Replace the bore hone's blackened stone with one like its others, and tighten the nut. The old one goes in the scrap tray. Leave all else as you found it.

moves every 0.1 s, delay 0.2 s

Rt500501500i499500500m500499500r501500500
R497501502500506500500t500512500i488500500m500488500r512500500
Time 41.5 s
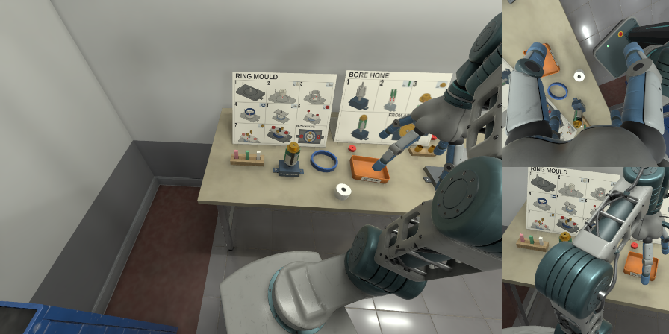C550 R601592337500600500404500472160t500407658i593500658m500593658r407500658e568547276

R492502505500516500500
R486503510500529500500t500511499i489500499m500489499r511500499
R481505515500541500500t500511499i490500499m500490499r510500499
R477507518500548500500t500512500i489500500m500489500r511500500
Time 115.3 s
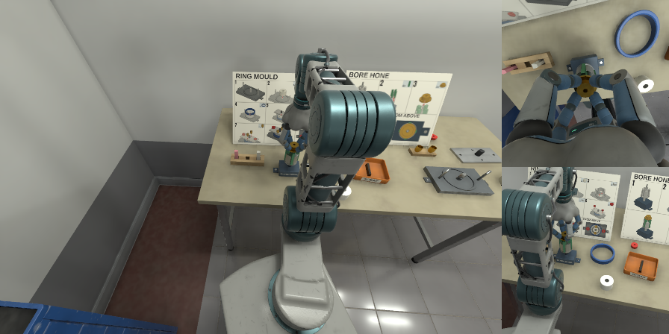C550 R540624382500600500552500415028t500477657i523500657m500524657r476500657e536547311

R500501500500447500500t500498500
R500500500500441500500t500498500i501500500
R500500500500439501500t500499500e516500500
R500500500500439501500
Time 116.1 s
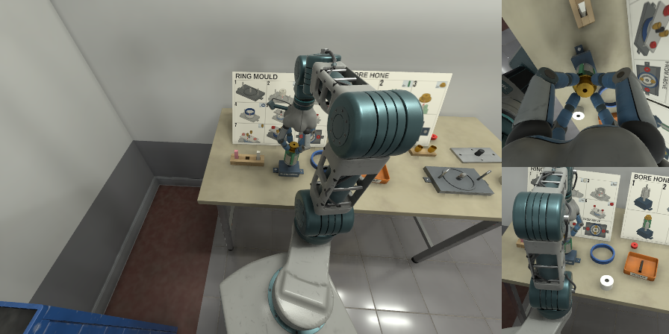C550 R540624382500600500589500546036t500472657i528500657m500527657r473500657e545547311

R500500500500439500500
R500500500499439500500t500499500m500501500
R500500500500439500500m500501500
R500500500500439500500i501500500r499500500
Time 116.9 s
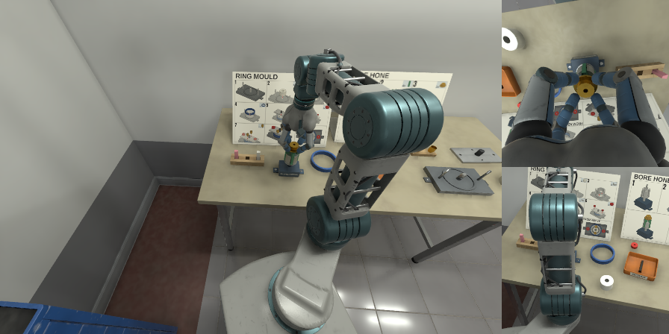C550 R540624382500600500435500576038t500471657i529500657m500529657r471500657e552547312

R500500500500439500500
R500500500500439500500
R500500500500439500500
R500500499500440500500
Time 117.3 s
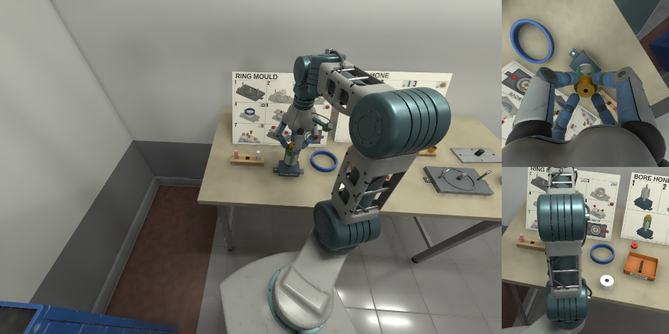C550 R540624382500600500400500497040t500470658i529500657m500529657r471500657e555547313

R500500500500444500500
R500499500500452500500t500506500i495500501m500495501r505500501
R500500500500470500500t500512500i489500501m500489501r511500501
R500500500501491500500t500511500i489500500m500488500r511500500
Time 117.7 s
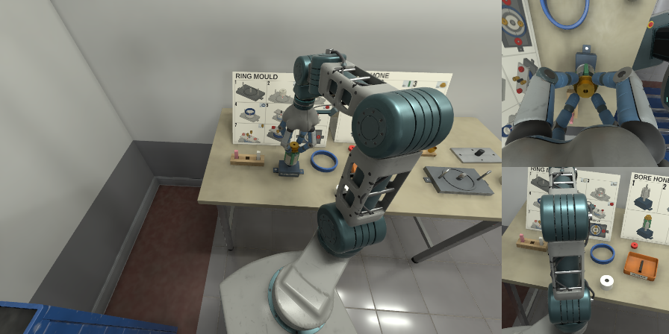C550 R540624382500600499436500423040t500471658i529500657m500530657r471500657e557547313

R500500500500518500500t500504498i494500497m500493497r506500497
R500502500500541500500t500508496i489500494m500488494r511500494
R500503500500555500500i488500494m500487494r512500494
R500502500500561500500t500509496i487500495m500487494r512500495
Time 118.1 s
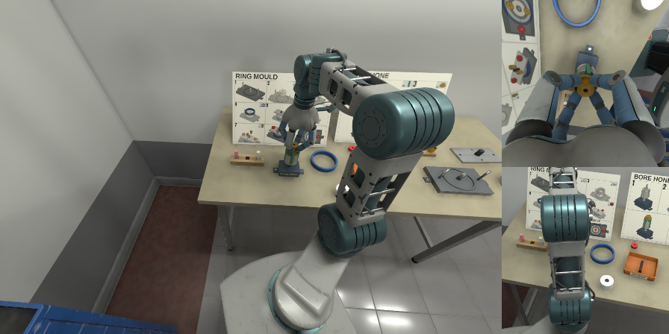C550 R540623382500600500442500418028t500478659i523500659m500524659r476500659e557547313

R500502500499563500500t500510496i486500494m500486494r513500494
R500502500500563500500t500510495i485500493m500485493r514500493e498500500
R500502500500562500500t500511495i484500493m500484493r516500493
R500502501500562500500t500512495i483500492m500482492r517500493
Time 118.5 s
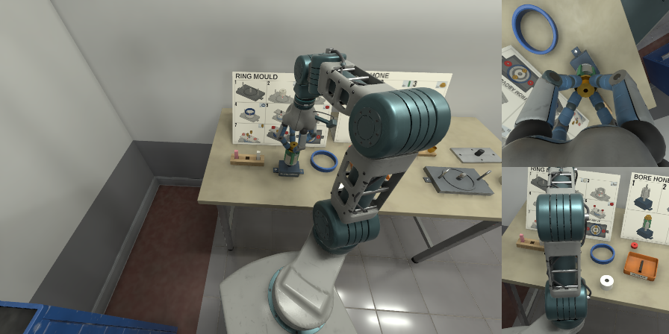C550 R540624382500600500400500499026t500478658i523500657m500523658r477500657e555547312

R500502501499563500500i482500492m500481491r518500492
R500502501500563500500t500513494i481500491m500480490r519500491
R500502501500563500500t500514493i480500490m500479490r520500490
R500502501500563500500t500515493i478500489m500478489r521500489
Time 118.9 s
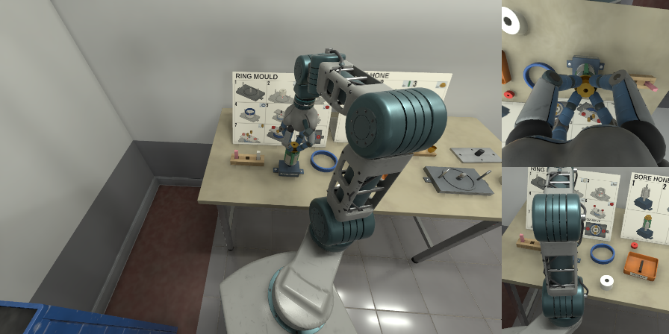C550 R540624382500600500437500577025t500479657i523500657m500523658r478500657e553547312

R500502501500563500500i477500488m500477488r522500488
R500502501500562500500e494500500
R500502501500562500500
R501502501500563500500
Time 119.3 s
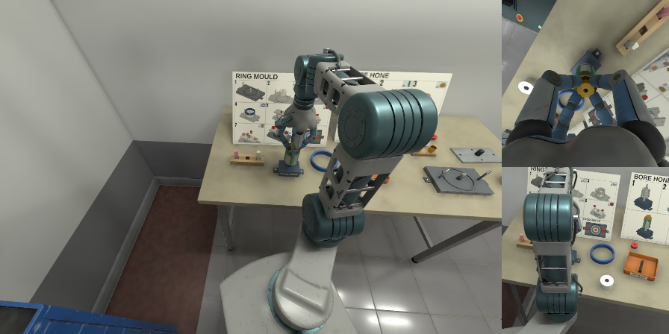C550 R540624382500600500521500598025t500479657i522500657m500523658r478500657e550547311

R501502501500563500500
R501502501500563500500
R501502501500563500500
R501502501500563500500
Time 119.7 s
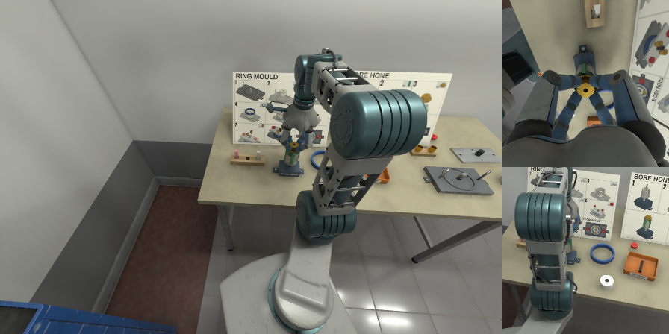C550 R540624382500600500584500554025t500479657i522500657m500523657r478500657e546547311

R501502501500563500500e490500500
R501502501500562500500
R501502500500559500500
R501502500500553500500
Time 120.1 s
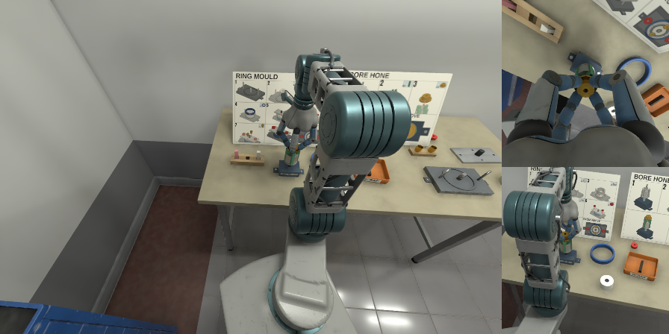C550 R540624382500600500591500458025t500479657i522500657m500523657r478500657e541547311

R501502500500533500500
R501502500500513500500
hold
hold
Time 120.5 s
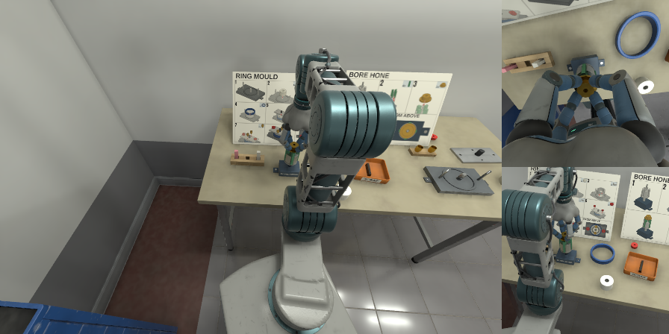C550 R540624382500600500553500415025t500479657i522500657m500523657r478500657e537547311

Rt500512495i483499492m500482492r517499492
R501502500500499500500t500504499i494500498m500494498r506500498
Rt500499500i501500500m500501500r499500500
R501502500500495500500t500497500i503500500m500503500r497500500
R501502500500479500500t500495500i505500500m500505500r495500500
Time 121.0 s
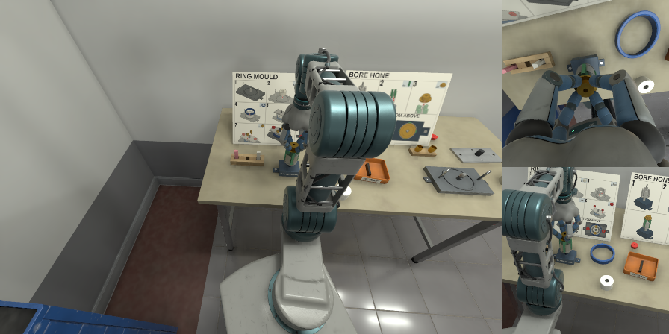C550 R540624382500600500552500414025t500478658i522500657m500523658r478500657e536547311

R501502500500461500500t500492500i507500500m500507500r493500500
R500501500500448500500t500493500m500507500r493500500e514500500
R500500500500442500500t500494500i503500500r494500500
R501500500500440500500t500499500m500500499r499500500
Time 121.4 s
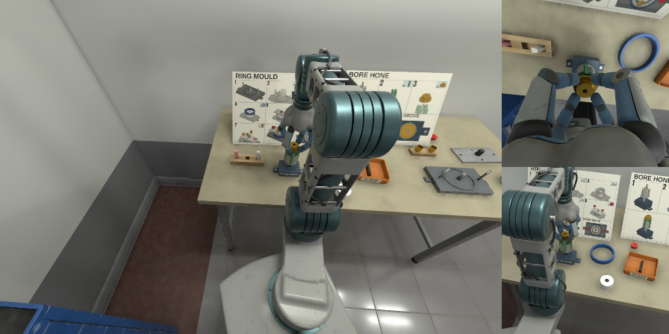C550 R540624382500600500581500441039t500471658i528500658m500529658r471500658e538547311

R500500500500439500500t500502500i499500500m500498500r502500500
R500500500500439500500
R500500500500439500500
R500500500500439500500
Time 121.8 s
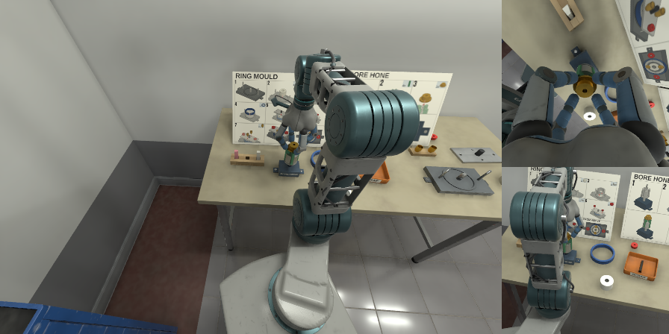C550 R540624382500600500597500525042t500470658i530500658m500530657r469500658e544547311

R500500500500439500500
R500500500500439500500e513500502
R500500500500439500500
R500500500500439500500
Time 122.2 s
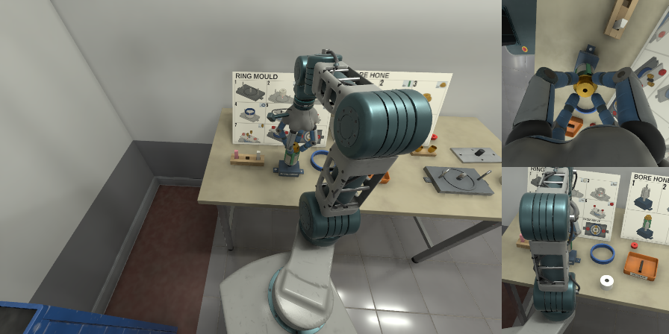C550 R540624382500600500541500591040t500471658i529500658m500530658r470500657e548547311

R499500500499439500500
R500500500499439500500
R501500500500439500500
R500500500500439500500
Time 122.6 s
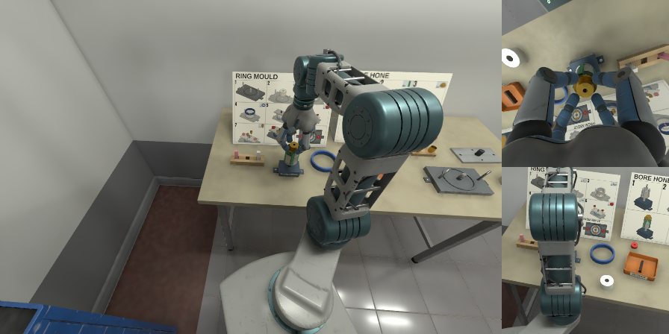C550 R540624382500600500454500589040t500471658i529500658m500530658r470500657e552547312

R499500500500439500500
R500500500500439500500
R501500500500439500500
R500500500500439500500
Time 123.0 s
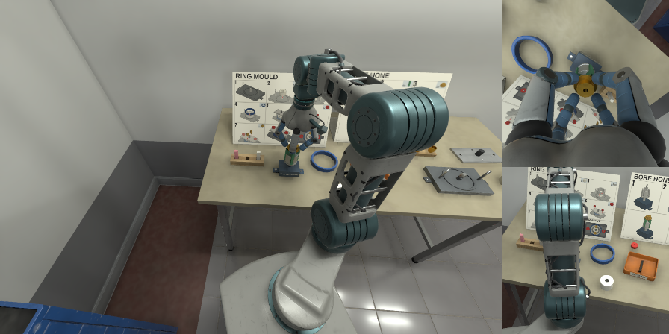C550 R540624382500600500402500519040t500471658i529500658m500530658r470500657e554547312

R500500500500440500500
R500500500500444500500
R500500500500451500500t500506500i494500500m500494500r506500500
R500500500500470500500t500512500i488500500m500488500r512500500
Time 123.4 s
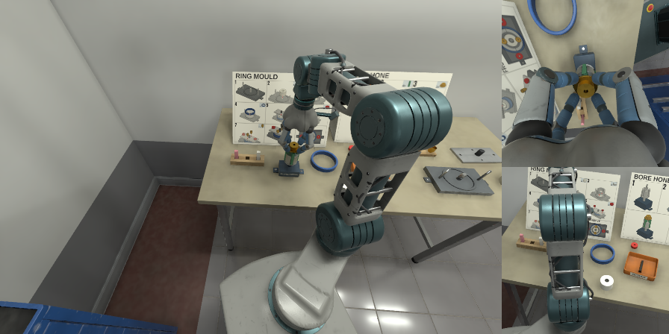C550 R540624382500600500423500436040t500471658i529500658m500530658r470500657e556547313

R500500499500491500500t500505500i496500500m500496500r504500500
R500501500500518500500t500507497i490500496m500489496r510500496
R500502500500541500500t500507496i489500495m500489495r511500495
R500502500500556500500t500509497i487500495m500486495r513500495e500500499
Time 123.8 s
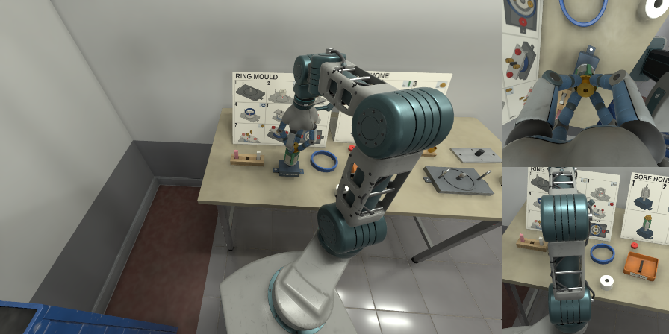C550 R540624382500600500448500415029t500477658i524500658m500525659r476500658e557547313

R500502500500561500500t500509497i486500495m500486495r513500495
R500502500500562500500t500509496i485500494m500485494r514500494
R500502500500563500500t500510495i484500493m500483492r516500493
R500502500500563500500
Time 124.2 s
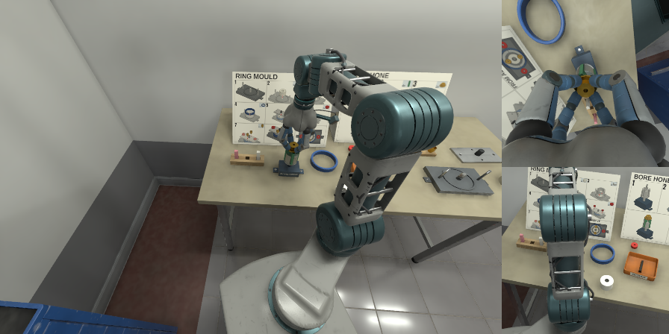C550 R540624382500600500403500477026t500478658i523500658m500524658r477500658e556547313

R500502501500563500500t500511495i482500491m500481491r518500492
R500502501500562500500t500512495i481500491m500480491r519500491
R500502501500562500500t500513494i480500490m500479490r520500490
R500502501500563500500i478500489m500478489r521500490
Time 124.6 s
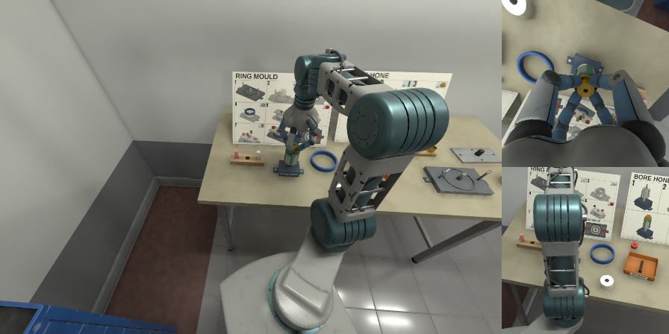C550 R540624382500600500421500562026t500478657i522500658m500523658r478500658e554547312

R500502501499563500500t500514493i477500488m500477488r522500489e495500501
R500502501499563500500t500515493i476500488m500476488r523500488
R500502501500562500500
R500502501500563500500
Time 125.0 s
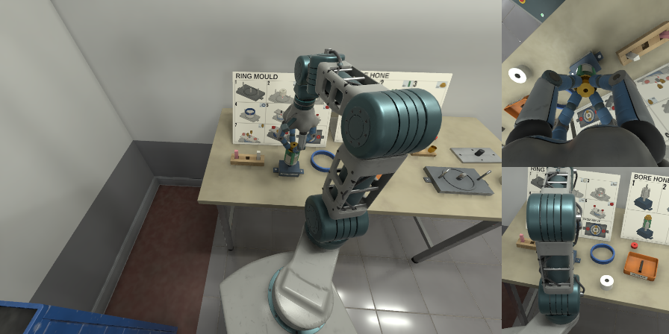C550 R540624382500600500499500600025t500478657i522500658m500523658r478500657e551547312

R501502501500563500500
R501502501500563500500
R501502501500562500500
R501502501500562500500e491500501
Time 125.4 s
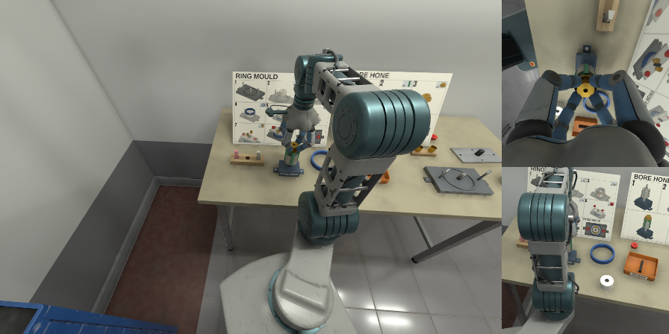C550 R540624382500600500577500563025t500478657i522500658m500523658r478500657e547547311

R501502501500563500500
R501502501500563500500
R501502501500563500500
R501502500500559500500
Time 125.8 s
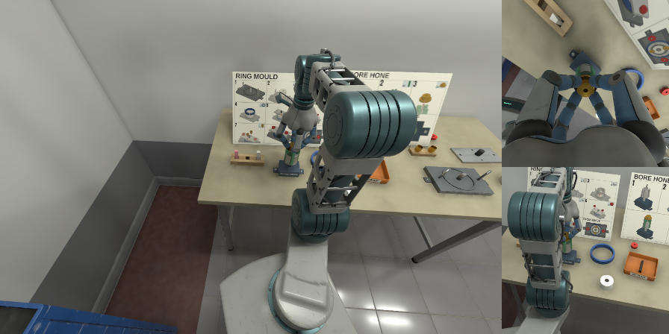C550 R540624382500600500598500479025t500478657i522500658m500523658r478500657e543547311

R501502500500552500500
R501502500500533500500e496500501
R501502500500514500500
hold
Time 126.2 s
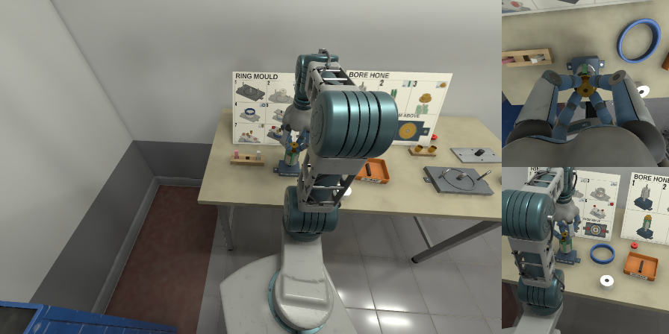C550 R540624382500600500555500417025t500478657i522500658m500523658r478500657e537547311

hold
R501502500500500500500t500511495i482499491m500482491r518499491
R501502500500499500500t500504498i494500497m500494497r506500497
R501502500500498500500t500499500i501500500m500501500r499500500
R501502500500495500500t500497500i503500500m500503500r497500500
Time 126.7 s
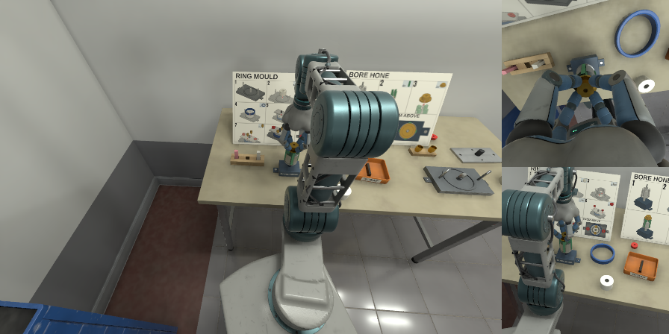C550 R540624382500600500551500414025t500478657i522500658m500523658r478500657e537547311

R501502500500479500500t500495500i505500500m500505500r495500500
R500502500500461500500t500493500i507500500m500507500r493500500
R500501500500448500500t500493500i507500500m500506500r494500500
R500501500500442500500t500497500i503500500r495500500
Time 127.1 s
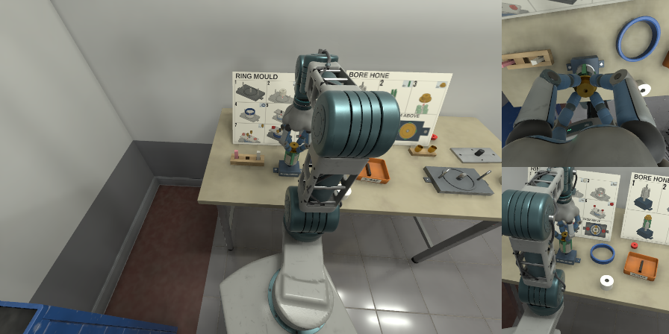C550 R540624382500600500558500418030t500476657i524500658m500525658r475500658e538547311

R500500500500440500500m500500499r499500500
R500500500500439500500t500501500i499500500m500499500r501500500e515500501
R500500500500439500500t500501500r502500500
R501500500500439501500m500499500
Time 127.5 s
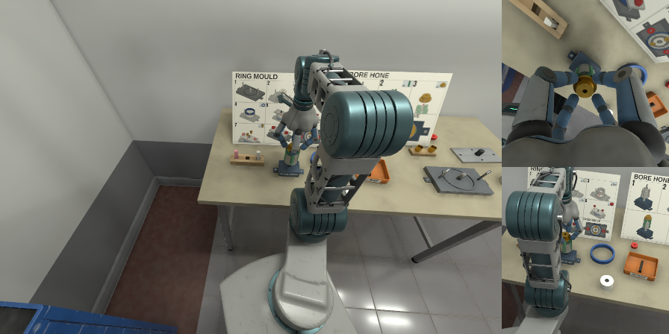C550 R540624382500600500600500492042t500469657i530500658m500531657r469500658e542547311

R500500500500439501500
R500500500500439500500
R500500500500439500500
R500500500500439500500
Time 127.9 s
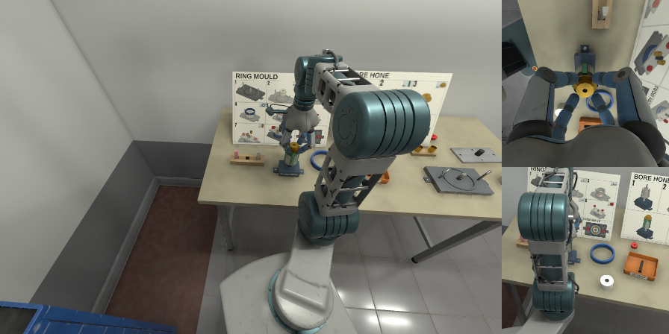C550 R540624382500600500568500573041t500470657i530500658m500530657r470500658e548547311

R500500500500439500500
R500500500500439500500
R500500500500439500500
R500500500500439500500
